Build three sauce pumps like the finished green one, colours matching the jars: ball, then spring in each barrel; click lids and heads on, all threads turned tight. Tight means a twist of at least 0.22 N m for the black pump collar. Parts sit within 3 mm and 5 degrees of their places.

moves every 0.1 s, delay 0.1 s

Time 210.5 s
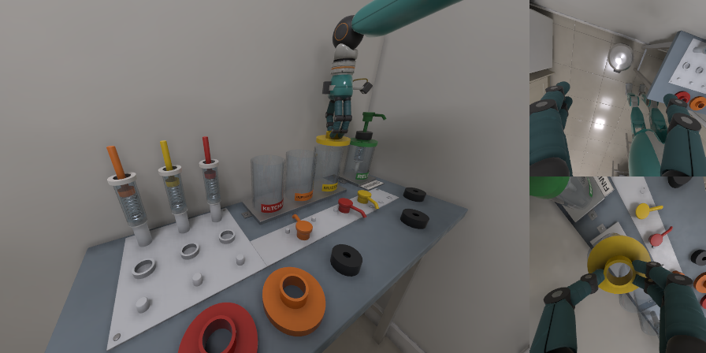C524 R550523385500600500502500400035t500475644i512527646m488526646e592450324 L380481243499600500571501571126t500575645i512426647m488426647e395435171 E455524

R499511510
R499510509
R499509506
R500509502
R500509500
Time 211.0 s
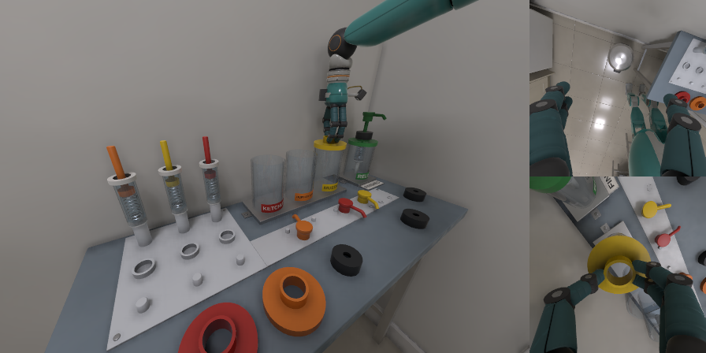C524 R550527389501600499502499400035t500475644i512527646m488526646e588453327 L380481243499600500571501571126t500575645i512426647m488426647e396435171 E455524

R499509500
R499509500
R500510500t500527489i500477493m500478493
R500514500t500530486i500475491m500476491
R500516500t500533483i500472490m500473490
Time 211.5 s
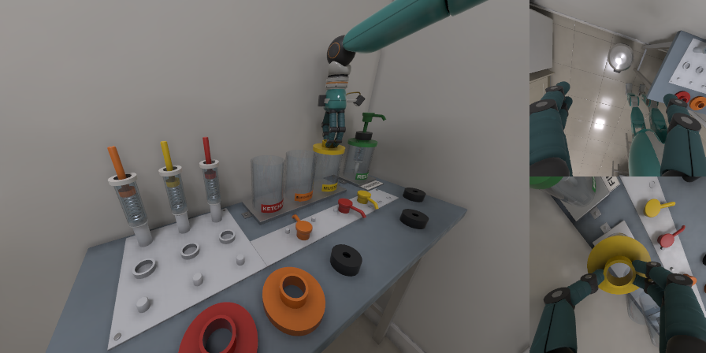C524 R550531390500600500502500400034t500475644i512527646m488526646e588454328 L380481243499600500571501571126t500575645i512426647m488426647e396435171 E455524

Rt500535483i500471490m500472490
Rt500534483
R500514499
hold
R500513500
R500507500
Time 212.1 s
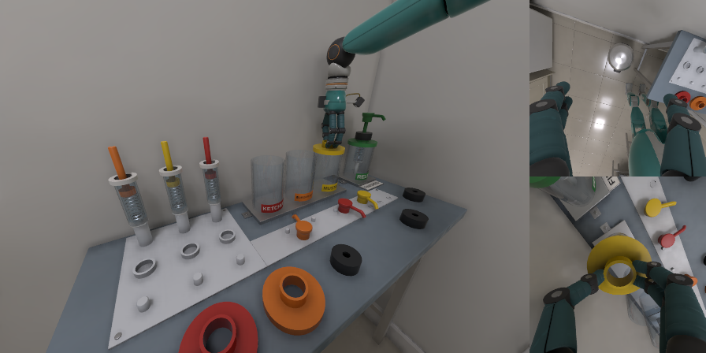C524 R550531390500600500502500400034t500476643i512527645m488526645e587454329 L380481243499600500571501571126t500575645i512426647m488426647e395436172 E455524

R500501500t500526489i500478494m500478494
R500500500t500509497i500492498m500492498
R500500499t500499500i500501500m500501500
Rt500498500i500501500m500501500
Rt500498500i500502500m500502500
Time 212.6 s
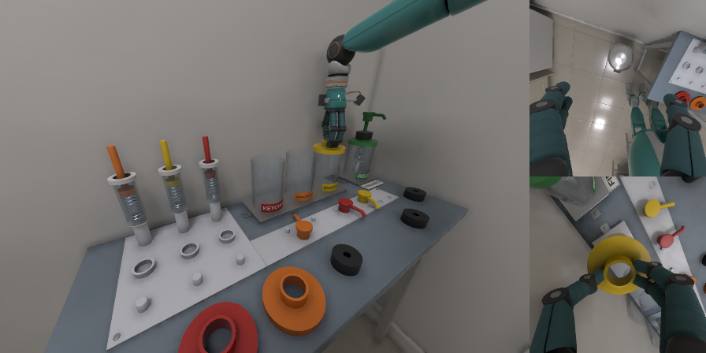C524 R550530389501600499502499400038t500473644i512529646m488528646e588454328 L380480243499600500571501571126t500575645i512426647m488426647e395435171 E455524

Rt500497500i500504500m500504500
Rt500492501i500506500m500507500
Rt500492501
Rt500494501
Rm500502501
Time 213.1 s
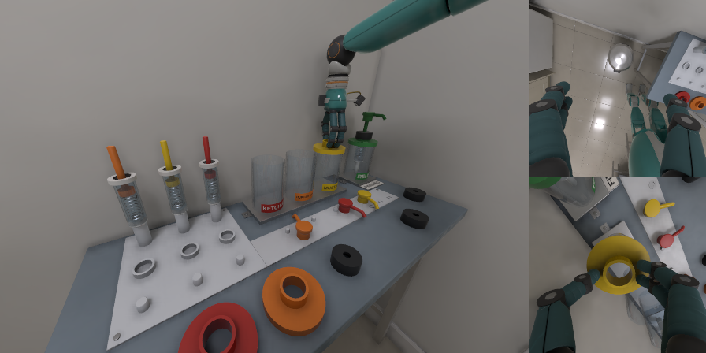C524 R550530389501600499502499400052t500465645i512534646m488534646e588454328 L380480243499600500571501571126t500575645i512426647m488426647e396435171 E455524

Ri500501501
hold
R500499500
R500494500
R499488499
R497485494
R494485486
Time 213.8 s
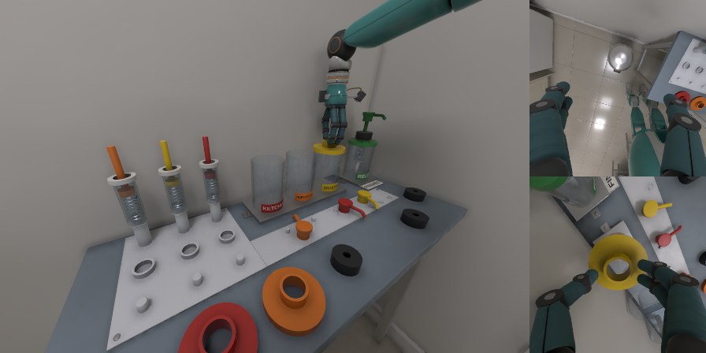C524 R549527388501600499502499400055t500464645i512536647m488536647e588453327 L380481243499600500571501571126t500575645i512426647m488426647e395435171 E455524

R488489472
R482494459t500499501i500501500m500501500
R479500452
R478505450t500499500
R478510449
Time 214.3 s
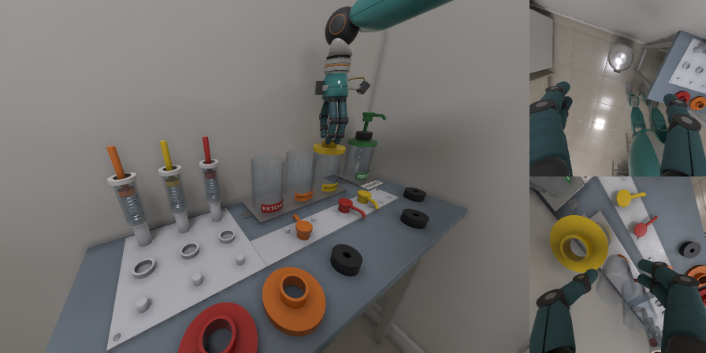C524 R541523370501600500502500400056t500463646i512536647m488536647e595449322 L380481243499600500571501571126t500575645i512426647m488426647e395435171 E455524

R479513450
R479515449
R479515450
R479516450e494500504
R479517451e489502508
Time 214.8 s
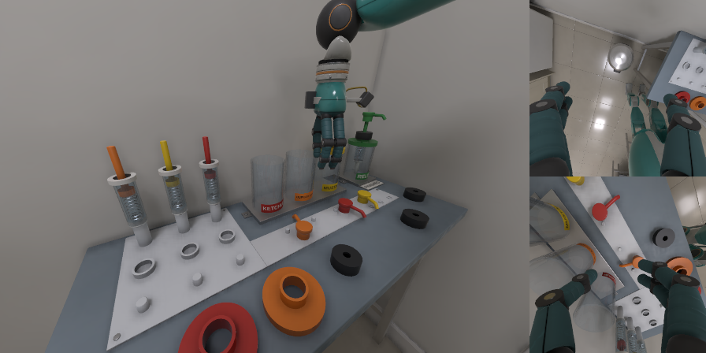C524 R530531342501600500502500400057t500462645i512536647m488536647e598448321 L380481243499600500571501571126t500575645i512426647m488426647e395435171 E455524

R479518451500501501500e485504510
R480519451
R480519451
R480521452
R480523453
